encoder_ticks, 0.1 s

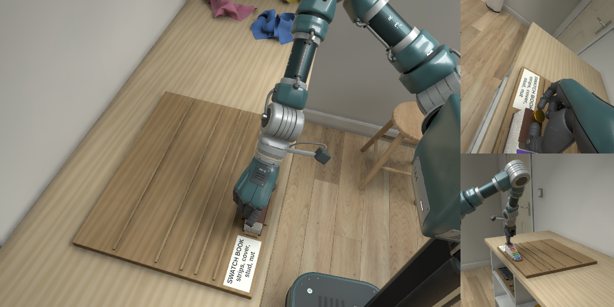R joints 122 25 -139 123 77 -13 31, 407 37 84, -1 -1 -100, 30 95 -2, 13, tips 17 27 106, 18 67 108, 7 43 74, -10 40 65, -22 40 58. Torso joints 700. Base. Camera 442 506 815, 6 -65 -75, -98 -17 7
3437,2329,470,3450,2921,1899,2397,13,17,27,106,18,67,108,7,43,74,-10,40,65,-22,40,58,700,0,0,2048

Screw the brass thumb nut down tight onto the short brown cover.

3446,2321,458,3427,3182,1928,2087,14,17,27,106,18,66,108,7,43,74,-10,40,65,-22,40,59,700,0,0,2048
